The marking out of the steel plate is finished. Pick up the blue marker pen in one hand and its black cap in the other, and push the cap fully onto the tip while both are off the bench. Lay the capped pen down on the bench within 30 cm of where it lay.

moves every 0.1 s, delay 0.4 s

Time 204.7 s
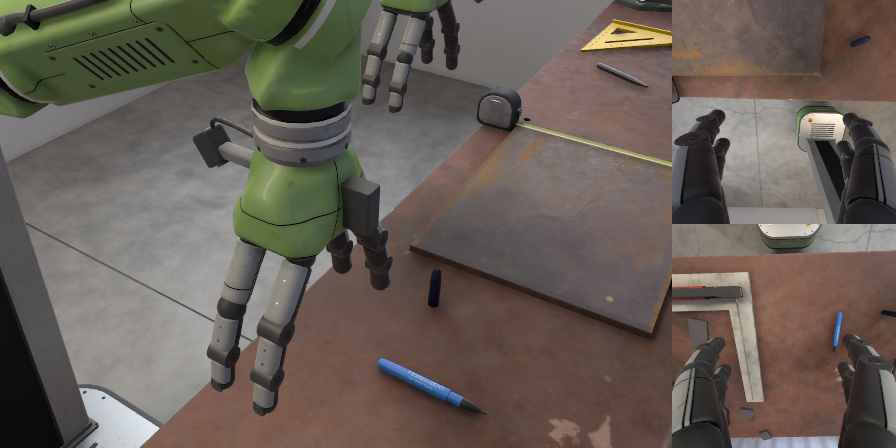C536 R496589344500600500556500583126t518426647i518574647m482574647r482426647e425543369 L526589453500600500444500417126t518574647i518426647m482426647r482574647e454553467

R498499500 L498499500
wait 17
R498500500 L498499499500501500500t500499500i500501500m500501500r500499500
R499502502500500499500t500506500i500494500m500494500r500506500 L499501497499507499500t500494500i500506500m500506500r500494500
R501504504499500499500t500512500i500489500m500489500r500511500 L499503494497516499500t500488500i500512500m500512500r500488500
R504507507498500498500t500511500i500489500m500489500r500511500 L499506489494529498500t500489500i500512500m500512500r500489500
R506510510498500497500t500509499i500490499m500490499r500510499 L500509485492540497500t500491500i500511500m500511500r500489500
R507514512498500496500t500506500i500489500m500489500r500511500 L500511483491546495500t500494500i500511500m500511500r500489500
R508514513498500496500t500505500i500489500m500489500r500511500 L500511482491547494500t500495500i500511500m500511500r500489500
R508514513498500496500t500505500i500488500m500488500r500512500 L500511481490548492500t500495500i500511500m500511500r500489500e501514500
R508513512498500496500t500507500i500489498m500489498r500511498e501508504 L500511481490547490500t500493500i500511497m500511497r500489497e500510501
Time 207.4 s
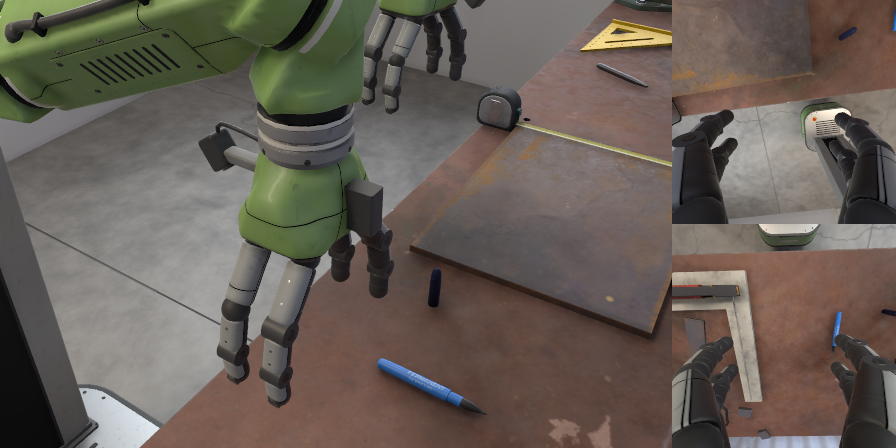C536 R498591346502600498556501583108t518438647i518562647m482562647r482438647e425546371 L526591450501600494422497438107t518562647i518439647m482439647r482562647e455557467

R507514512498500496500t500508500i500489493m500489493r500511493e500501504 L500511482491547488500t500492500i500511492m500511492r500489493e500512501
R507513512498500496500t500508500i500488487m500488487r500512487 L500511482491547487500t500491500i500512487m500512487r500488487
R507513513498500496500t500509497i500488486m500488486r500512486 L500512481491547485500t500491497i500512487m500512487r500488487
R508513513497500496500t500509494i500489491m500489491r500511491 L501512481491546483500t500491493i500511492m500511492r500489491
R509513512497500496500t500509490i500491496m500491496r500509496 L500511482491545481500t500491490i500505496m500505496r500491496
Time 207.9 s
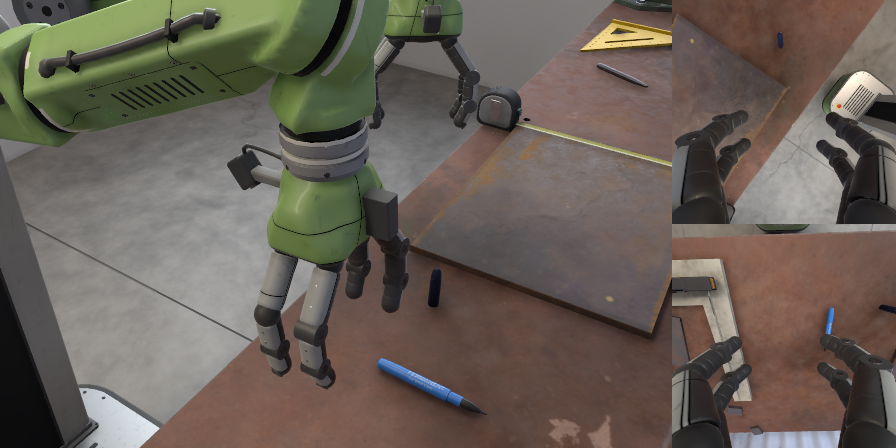C536 R503599352508600495556500583080t518448647i518544646m482544646r482456646e425552375 L527597440502597476402506517079t518552647i518456645m482456645r482544645e455565467

R508514512498500497500t500511487i500497499m500497499r500503499 L500511482491545480500t500489487r500498499
R508513511498500496500t500511490i500497499m500497499r500503499 L500511482492544479500t500490490i500503499m500503499r500497499
R508513512498500496500t500508495 L500512481492543477500t500492495i500503500m500503500
R508514513498500496500t500504500i500499500m500499500r500501500 L500512481492542475500t500497501i500501500m500501500
R508513512498500496500t500499503i500491497m500491497r500509497 L500511482491542474500t500501503i500509497m500509497r500491497
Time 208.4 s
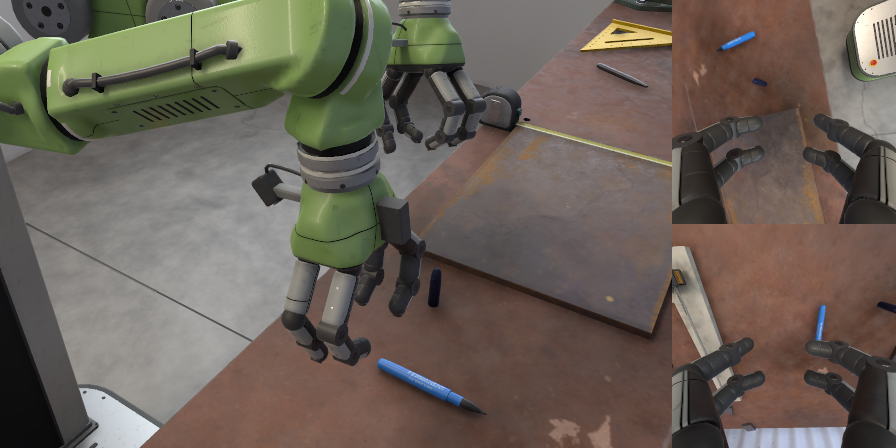C536 R509606358514599490556500583047t518463638i518527631m482527631r482473631e425558380 L528603430503591460450536579048t518536638i518472631m482472631r482527631e456577468

R507514512498499496500t500494502i500499500m500499500r500501500 L500511482492541472500t500506501i500501500m500501500r500500501
R508513512497499496500t500501498i500501501m500501501r500499501 L500511482492540470500t500498498r500502501
R508513512497500496500t500509495i500497499m500497499r500503499 L500512481492538469500t500491495i500504499m500504499r500496499
R508513512498500496500t500516492i500486493m500486493r500514493e503514508 L500511481492537468500t500483492i500516492m500516492r500484492e499509500
R507513511498500496500t500498500i500502501m500502501r500498501 L500511482492535468500t500502500i500498501m500498501r500502501
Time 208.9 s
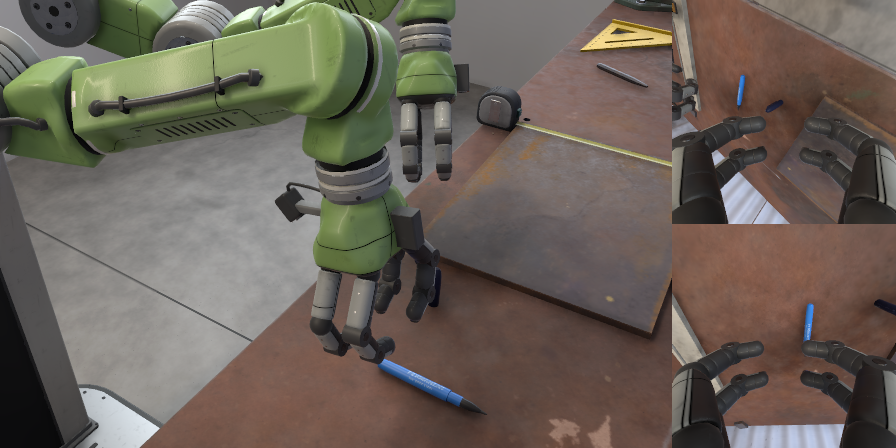C536 R514613365520597487556500583034t518472633i518522629m482522629r482478629e425563384 L529609420503583444535551578035t518529633i518478629m482478629r482522629e456587467

R507512511498500496500t500498502i500504502m500504502r500496502 L500511483493533468500t500503502i500496502m500496502r500505502
R505508509t500494503i500510504m500510504r500490504 L500508487494525474500t500506503i500489504m500489504r500511504
R503506506499500498500t500499501 L499505491496517482500
R501503503 L499502496498508490500i500497501m500497501
hold
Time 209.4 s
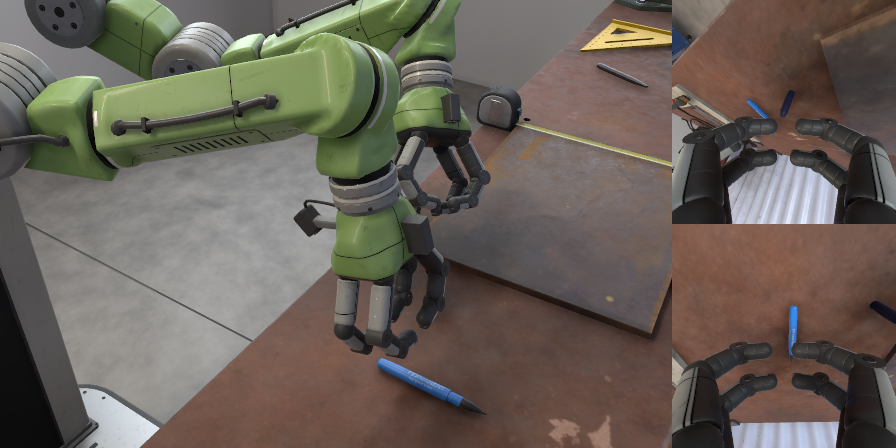C536 R519621371526595483556500583024t518478629i518518628m482518628r482482628e426569388 L530616410504572431594521528023t518522629i518483628m482483628r482517628e454593467

hold
hold
hold
hold
R497499500 L498499500
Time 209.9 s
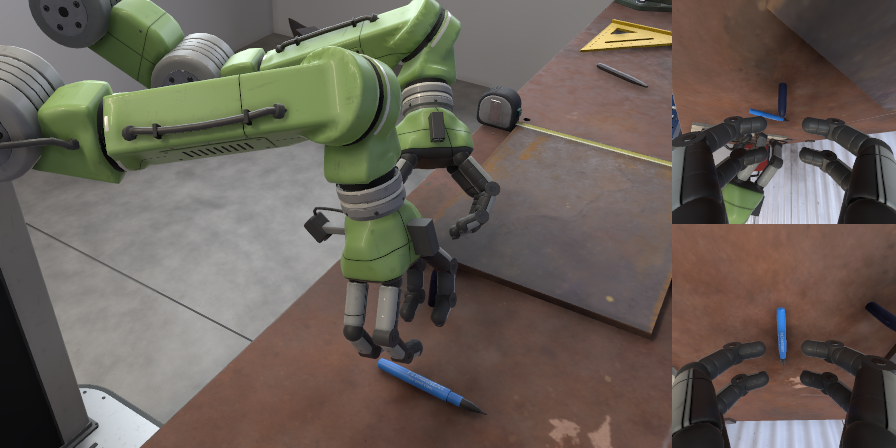C536 R521623373528594481556500583034t518475631i518525631m482525631r482475631e426569389 L531618407505567426600500507033t518525630i518475631m482475631r482525630e454595467

R496498500 L497498500
hold
R498498499
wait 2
R498506499t500503500i500499500m500499500r500501500 L499506495500501500500
R498513499t500505498i500495498m500495498r500505498 L499513490
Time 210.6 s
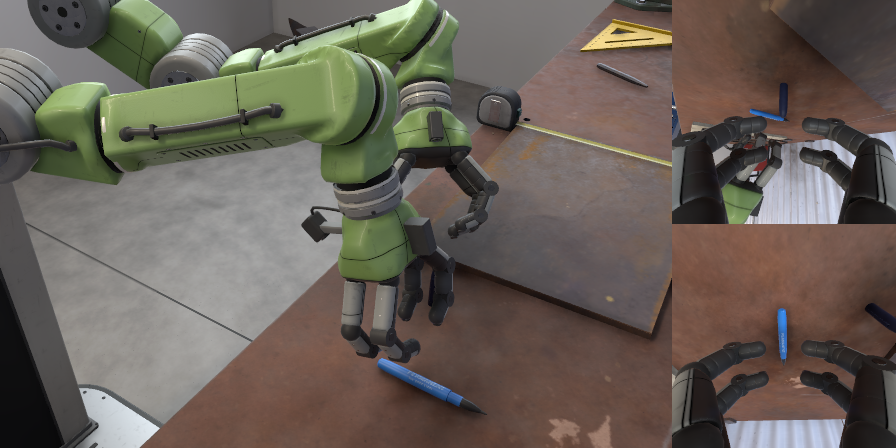C536 R520623373528594481556500583034t518475631i518525631m482525631r482475631e425570389 L530618407505568426600500507033t518525630i518475631m482475631r482525630e453595467

R499521498t500502500i500498500m500498500r500502500 L499522484
R499524498500501500500t500502499i500497499m500497499r500503499 L500525481500501500500
R498523498t500504498i500493497m500493497r500507497 L500524482
R498518499t500499500i500499500m500499500r500501500 L499519486
R498512500i500502502m500502502r500498502 L498512490
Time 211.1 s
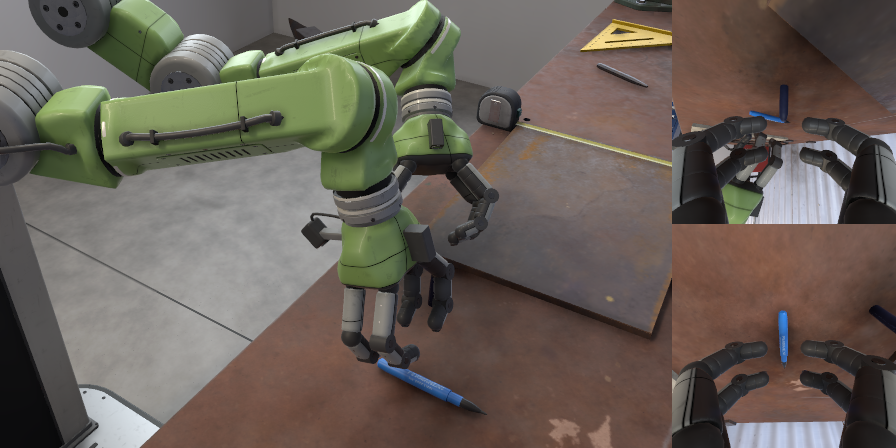C536 R520626372528594481556500583028t518478630i518523630m482523630r482477630e426571389 L531621404504568426600500506033t518525630i518475631m482475631r482525630e454596466

R498508500 L498507493
R498503500t500499501i500502501m500502501r500498501 L499503496
hold
hold
hold
